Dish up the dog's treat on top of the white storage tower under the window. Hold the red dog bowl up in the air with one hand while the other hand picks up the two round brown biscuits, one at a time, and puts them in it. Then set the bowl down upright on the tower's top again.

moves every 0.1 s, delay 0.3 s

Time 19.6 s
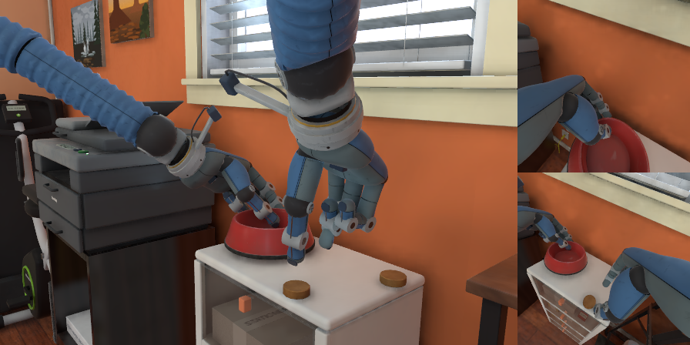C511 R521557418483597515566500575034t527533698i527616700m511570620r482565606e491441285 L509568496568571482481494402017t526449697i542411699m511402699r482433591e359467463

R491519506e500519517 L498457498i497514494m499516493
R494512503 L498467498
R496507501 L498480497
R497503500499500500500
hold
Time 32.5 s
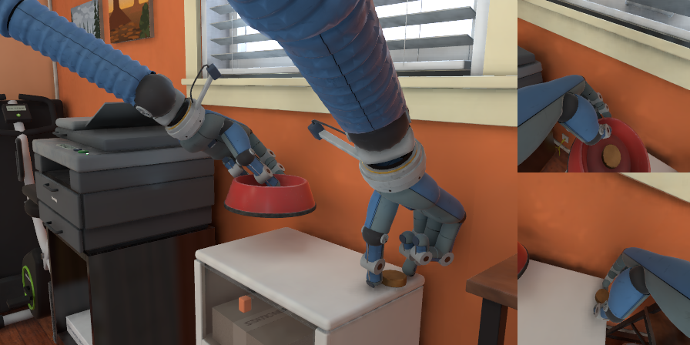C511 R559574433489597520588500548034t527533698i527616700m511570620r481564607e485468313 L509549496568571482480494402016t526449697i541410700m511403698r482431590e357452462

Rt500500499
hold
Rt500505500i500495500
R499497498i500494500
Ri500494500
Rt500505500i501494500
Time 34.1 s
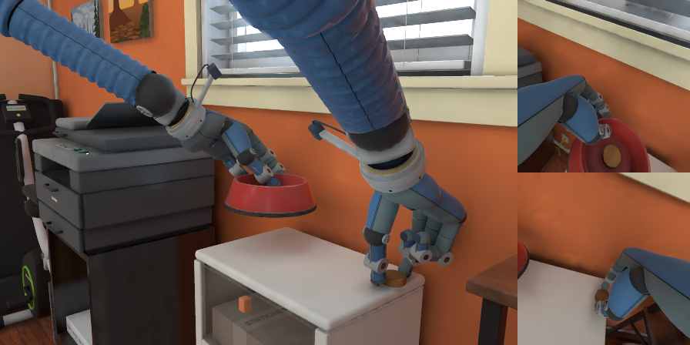C511 R559574433489598520588500548020t527542697i528606700m511569615r481565602e485468313 L509549496568571482480494402016t526449697i541410700m511403698r482431590e357452462

Rm500500495r500501496
Rm500500495r500501496
Rm500500495r500501496
hold
Rm500502497r500502497
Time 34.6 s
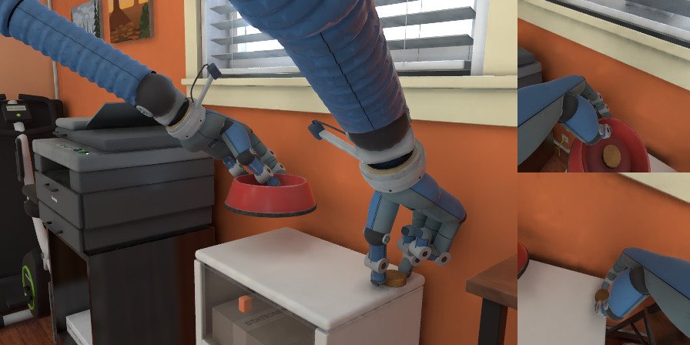C511 R559574433489598519588500548020t526542698i528606700m511570607r481565596e485468313 L509549496568571482480494402016t526449697i541410700m511403698r482431590e357452462

R498497499
hold
hold
hold
R496488499
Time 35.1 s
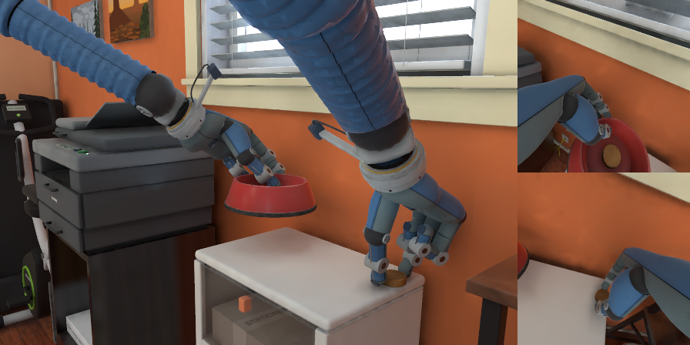C511 R559574433489598519588500548021t526542698i528606700m511571601r481568590e485468313 L509549496568571482480494402016t526449697i541410700m511403698r482431590e357452462

R495478501501498500500
R493467503501497500500
R490460505501496500500
R481455512501495501500
R473449519501493501500
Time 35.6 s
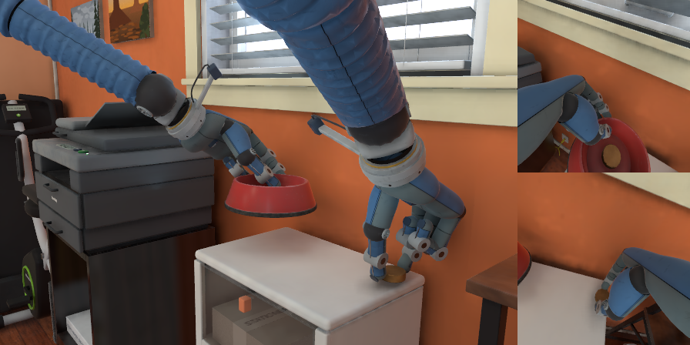C511 R559570434489597520587499549021t526542698i528606700m511572601r481568590e485467312 L509549496568571481480494402016t526449697i541410700m511403698r482431590e357452462

R465446526501492501500e492494512
R459446531501491501500e489495516
R454450535501491501500e487499521
R452454537501491501500
R450463538501491501500
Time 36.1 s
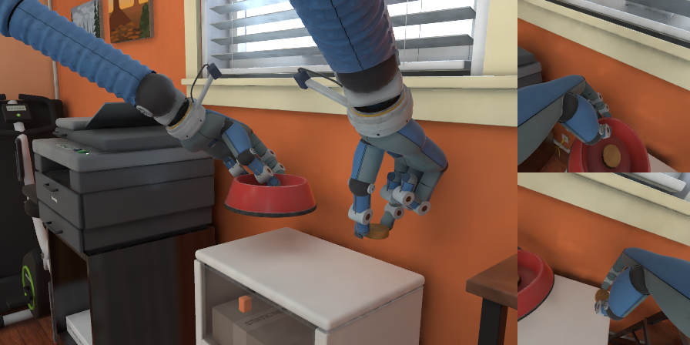C511 R550552440487597521583499556021t526542698i528606700m511572601r481568590e485457311 L509549496568571481480494402016t526449697i541410700m511403698r482431590e357452462

R449470539502492501500
R446478541502493502500
R444483542502493502500e476516538
R447487541502494501500e475518538
R451492537e476521538
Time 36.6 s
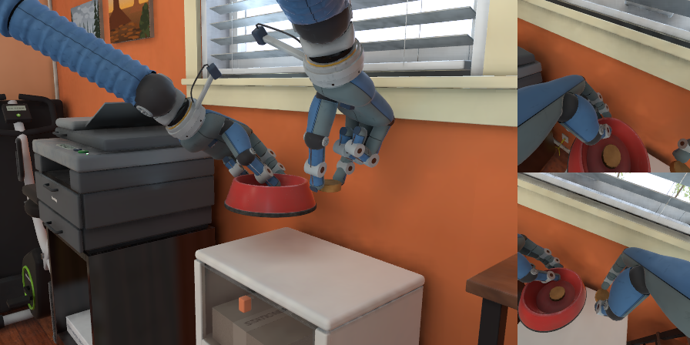C511 R532537456484597520576499565021t526542698i528606700m511572601r481568590e479451317 L509549496568571481480493402016t526449697i541410700m511403698r482431590e357452462

R459504531501497500500 L498498498
R467514525
R478521516
R487523508
R494520502502500500500
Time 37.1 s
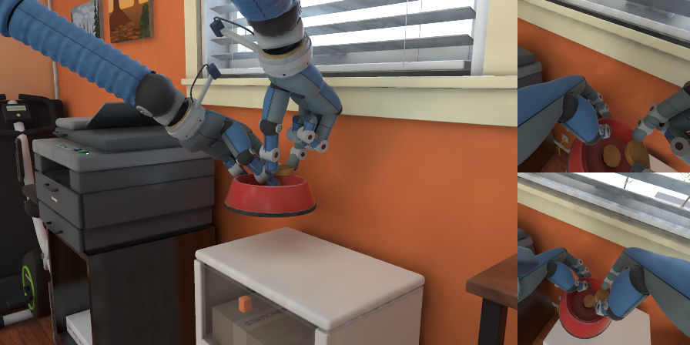C511 R512534473481596519571500570021t526542698i528606700m511572601r481568590e471452329 L509549496568571482480494402016t526449697i541410700m511403698r482431590e357452461

R496516499
R497509498
hold
hold
hold
